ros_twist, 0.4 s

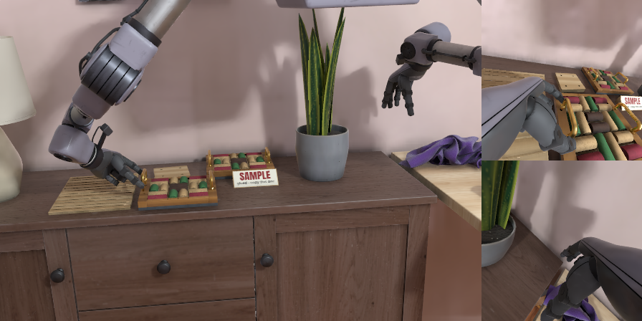R 301 -328 185, 0 1 -100, 100 0 0, 96, tips 15 -12 123, 26 105 124, 5 106 125, -16 106 122, -40 102 103. L 339 399 53, -15 -73 -67, -99 10 11, 46, tips 12 -5 124, 24 -86 126, 5 -45 63, -12 -43 56, -28 -41 50. Base. Camera -1003 505 499, 92 -26 -29, -28 -96 -3

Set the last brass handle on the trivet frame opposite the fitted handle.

right_twist: {linear: {x: 0.000, y: 0.000, z: 0.000}, angular: {x: 0.00, y: 0.00, z: 0.00}}
right_gripper: {position: 0.096}
right_thumb: {thumb_x: 0.000, thumb_y: 0.000, thumb_z: 0.000}
right_index: {index_x: 0.000, index_y: 0.000, index_z: 0.000}
right_middle: {middle_x: 0.000, middle_y: 0.000, middle_z: 0.000}
right_ring: {ring_x: 0.000, ring_y: 0.000, ring_z: 0.000}
right_little: {little_x: 0.000, little_y: 0.000, little_z: 0.000}
left_twist: {linear: {x: 0.001, y: 0.001, z: -0.003}, angular: {x: -0.04, y: 0.02, z: 0.01}}
left_gripper: {position: 0.031}
left_thumb: {thumb_x: 0.000, thumb_y: 0.000, thumb_z: 0.000}
left_index: {index_x: 0.000, index_y: 0.000, index_z: 0.000}
left_middle: {middle_x: 0.000, middle_y: 0.000, middle_z: 0.000}
left_ring: {ring_x: 0.000, ring_y: 0.000, ring_z: 0.000}
left_little: {little_x: 0.000, little_y: 0.000, little_z: 0.000}
cmd_vel: {linear: {x: 0.000, y: 0.000}, angular: {z: 0.000}}
